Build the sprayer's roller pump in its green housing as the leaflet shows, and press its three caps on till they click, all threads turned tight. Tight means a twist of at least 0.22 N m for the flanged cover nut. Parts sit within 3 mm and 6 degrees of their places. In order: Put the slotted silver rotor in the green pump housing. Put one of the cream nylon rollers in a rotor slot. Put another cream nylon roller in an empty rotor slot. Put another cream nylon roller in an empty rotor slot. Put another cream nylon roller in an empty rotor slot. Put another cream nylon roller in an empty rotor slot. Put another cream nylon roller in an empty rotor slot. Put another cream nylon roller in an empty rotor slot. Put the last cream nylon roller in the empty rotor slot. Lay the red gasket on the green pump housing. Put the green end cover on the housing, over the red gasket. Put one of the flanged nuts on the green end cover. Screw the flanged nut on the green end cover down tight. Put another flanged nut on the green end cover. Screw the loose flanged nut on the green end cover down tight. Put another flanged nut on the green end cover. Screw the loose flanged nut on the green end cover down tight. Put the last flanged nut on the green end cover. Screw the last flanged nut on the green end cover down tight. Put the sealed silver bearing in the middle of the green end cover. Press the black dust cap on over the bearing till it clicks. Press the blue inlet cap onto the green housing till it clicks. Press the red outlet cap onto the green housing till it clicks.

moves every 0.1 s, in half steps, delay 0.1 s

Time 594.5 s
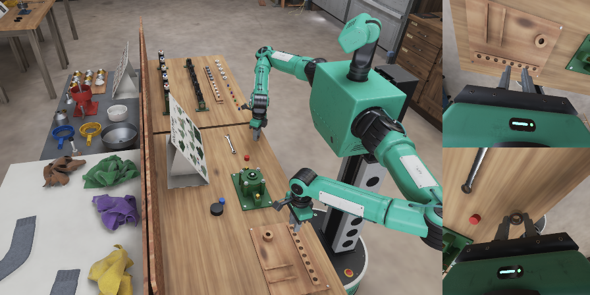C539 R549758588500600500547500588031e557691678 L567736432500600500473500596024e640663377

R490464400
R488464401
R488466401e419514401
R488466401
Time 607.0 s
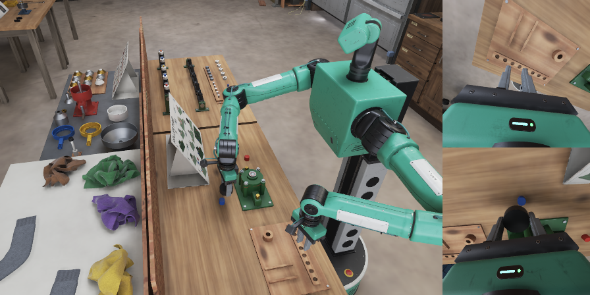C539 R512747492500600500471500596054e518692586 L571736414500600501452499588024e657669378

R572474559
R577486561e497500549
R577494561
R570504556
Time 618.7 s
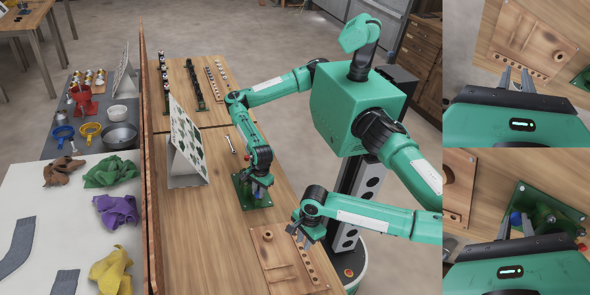C539 R543759491500600500427501568025e521700581 L571736414500600501452499588024e657669378

R501500502
hold
R503500503
R503506503
R501512502
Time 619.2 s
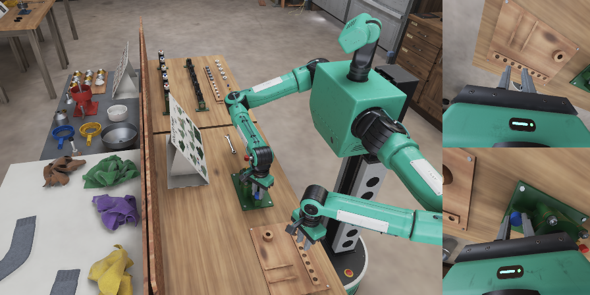C539 R543761491500600500427500568025e521701581 L571736414500600501452499588024e657669378

R501514502
R501516502
hold
hold
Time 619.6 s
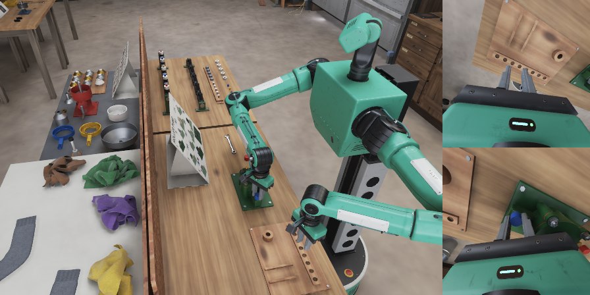C539 R543761491500600500427500568025e522701581 L572736414500600500452499588024e657669378

R500508503
R500502503
R500496503
R500492503
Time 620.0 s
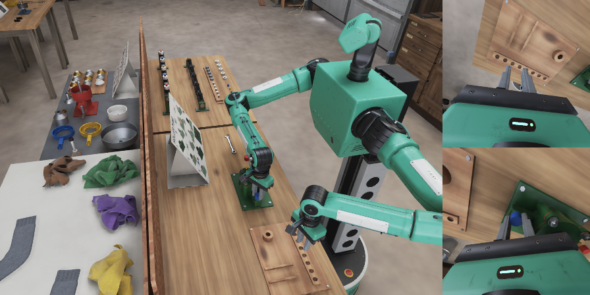C539 R543761491501600500427501568025e521701581 L571736414500600501452499588024e657669378

hold
hold
R501492502500500500512
hold
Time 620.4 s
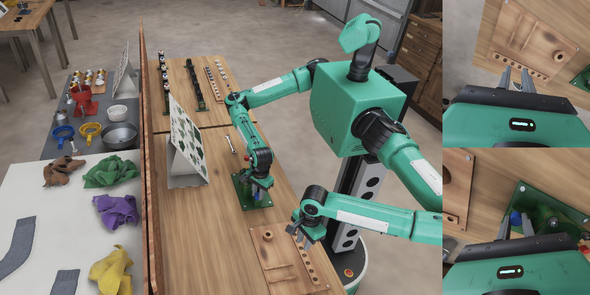C539 R543761491501600500427501568037e521701581 L571736414500600501452499588024e657669378

hold
hold
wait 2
R503476503
R503452503e492472496
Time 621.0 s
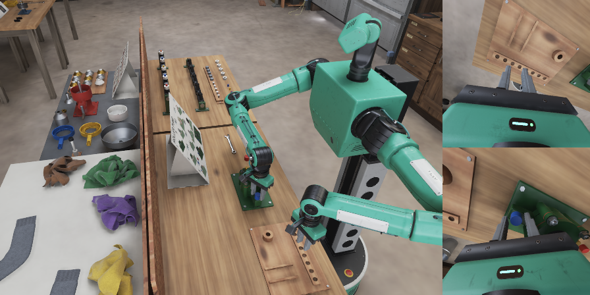C539 R543760491501600500427501568037e521700581 L571736414500600501452499588024e657669378

R500438503e489462496
R501432507
R500440534
R497456565
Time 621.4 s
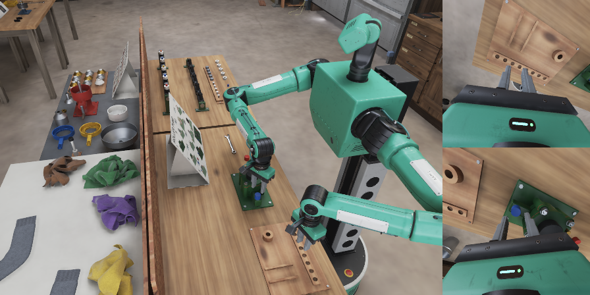C539 R543746492501600500427501568037e519692584 L571736414500600501452499588024e657669378

R491476590
R490492601
R493500604
R493500604e506492601
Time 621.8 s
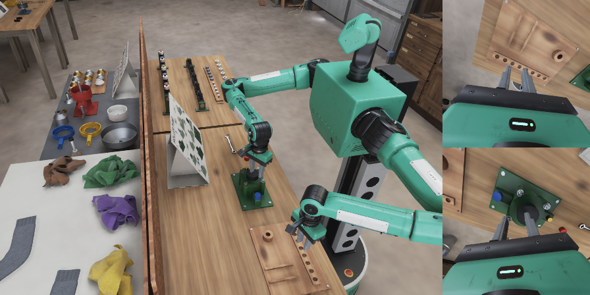C539 R541742512500600499427501568037e517691605 L571736414500600501452499588024e657669378

R493500604501500502500
R491504606
R492518603
R491532599
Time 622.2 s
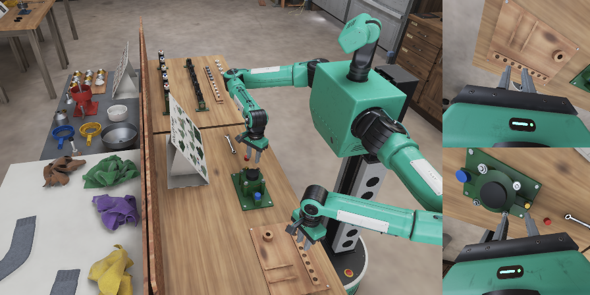C539 R539743535500600499427500568037e522690629 L571736414500600501452499588024e657669378

R493548592
R495560585
R494564580e544510575 L501498502
R493562576
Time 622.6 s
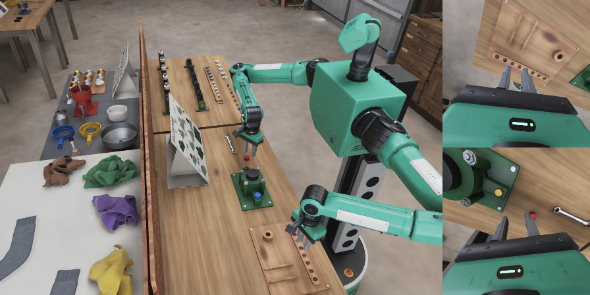C539 R537754554500600500427500568037e531693649 L571736414500600501452499588024e657669378

R495552563
R499538545
R499518524
R502504509
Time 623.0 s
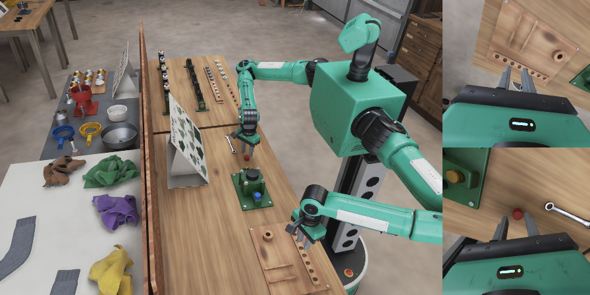C539 R536765566500600500427500568037e538695658 L571736414500600500452499588024e657669378

hold
hold
hold
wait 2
R503508500
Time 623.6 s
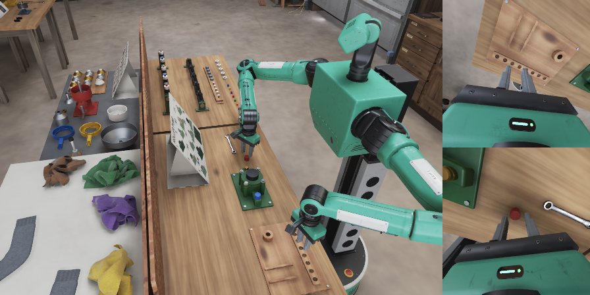C539 R536765567500600500427500568037e538695658 L571736414500600500452499588024e657669378

R504518499
R504528499
R503534500
R501522502
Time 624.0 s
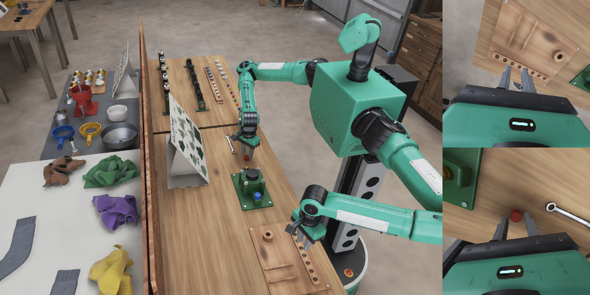C539 R536770566500600500427500568037e539698657 L571736414500600501452499588024e657669378

R501506502
hold
hold
R501498502501500502464
hold
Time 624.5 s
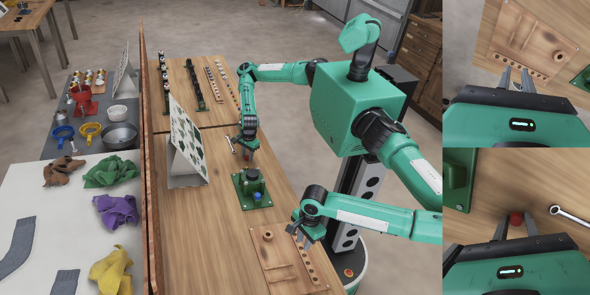C539 R536772566500600500427500568037e539698657 L571736414500600501452499588024e657669378

R501498502500500500500
hold
hold
hold
R501488502
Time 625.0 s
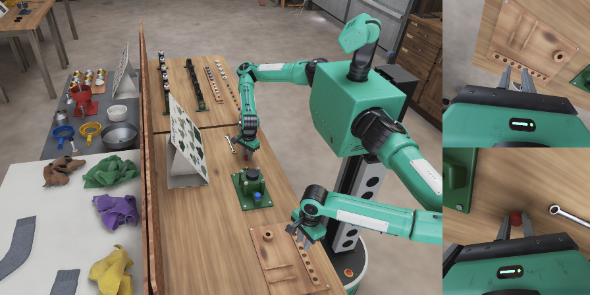C539 R536772566500600500427500568025e539698657 L571736414500600501452499588024e657669378

R500472497
R499450477
R499432454e463476458
R496426439
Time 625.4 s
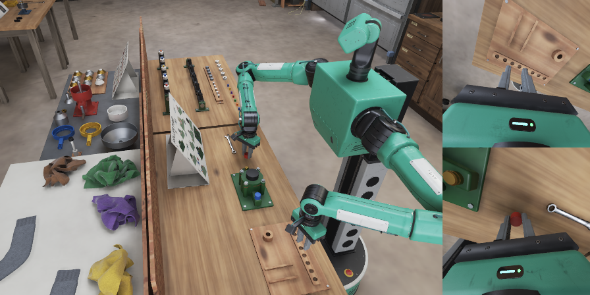C539 R536762561500600500427500568025e534695653 L571736414500600500452499588024e657669378

R494426430
R492430424
R492440421
R494464424
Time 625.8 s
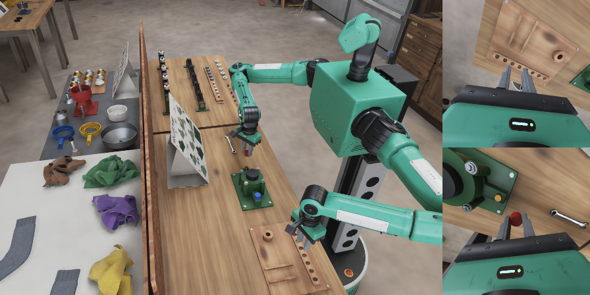C539 R534747544500600501427499568025e524691636 L571736414500600500452499588024e657669378

R495490434
R497518461
R500538490
R501542504e504516502
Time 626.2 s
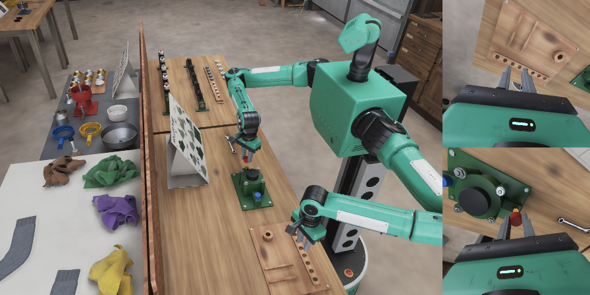C539 R533750534500600501427499568025e522693626 L571736414500600501452499588024e657669378

R501536504
R501520502
hold
hold
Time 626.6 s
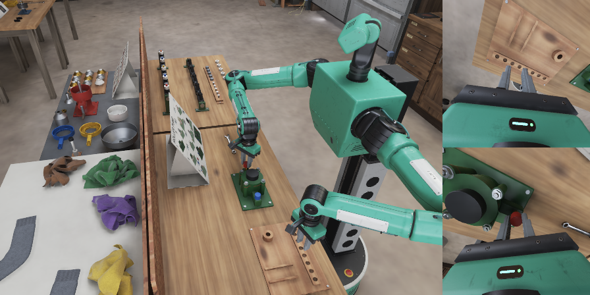C539 R533755534500600500427499568025e522695626 L571736414500600501452499588024e657669378

hold
hold
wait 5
R505504503
R508510504
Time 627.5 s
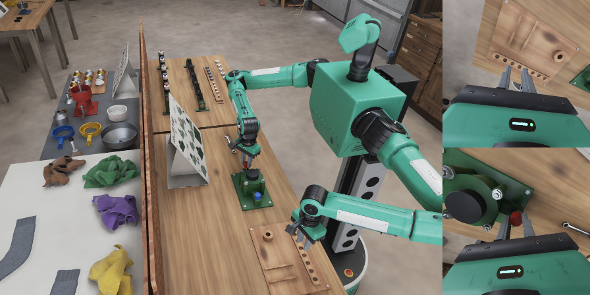C539 R533756535500600500427499568025e522695626 L571736414500600501452499588024e657669378

R505520503
R503526503
R501518502
hold
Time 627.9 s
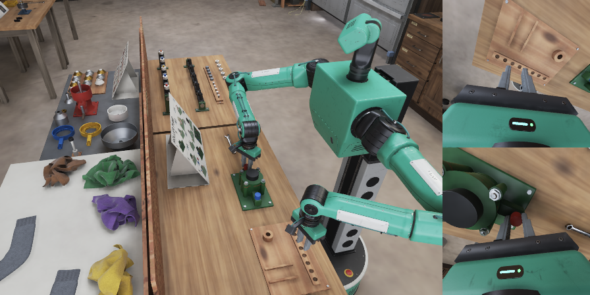C539 R533760535500600500427500568025e523698626 L571736414500600501452499588024e657669378

hold
hold
R503506503
R501514504
R500514503
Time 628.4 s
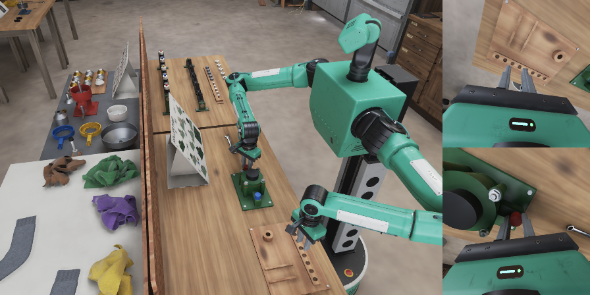C539 R534761535500600500427499568025e523699627 L571736414500600501452499588024e657669378

R501516502
hold
R501518502
hold
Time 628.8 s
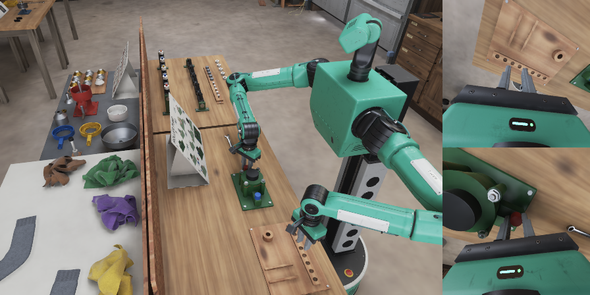C539 R533761535499600500427499568025e523699626 L571736414500600501452499588024e657669378

hold
R501510502
R501502502
R501498502
R501494502
hold
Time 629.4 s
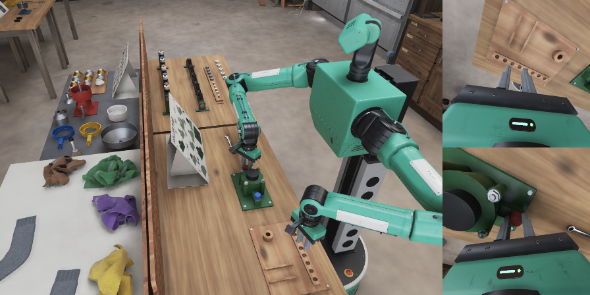C539 R533761535500600501427499568025e523699626 L571736414500600501452499588024e657669378

hold
R501494502499500498511
hold
R501494502500500500500
hold
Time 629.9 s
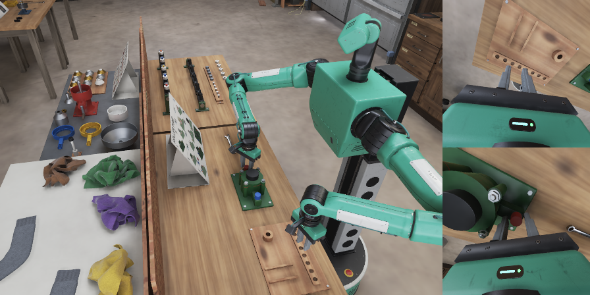C539 R533760535500600500427500568036e523698627 L571736414500600501452499588024e657669378

hold
hold
R503476503
R503452503
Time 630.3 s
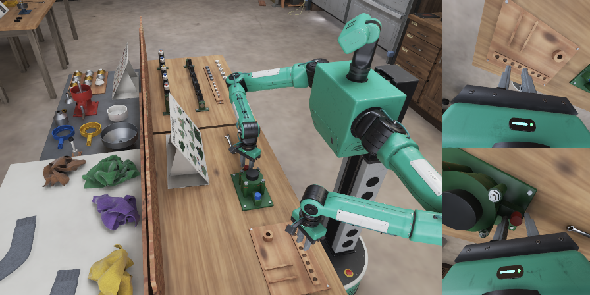C539 R534758535500600500427500568036e523698627 L571736414500600501452499588024e657669378

R501438502
R502432506e491462502
R506430523e497458521
R513434547e506462542
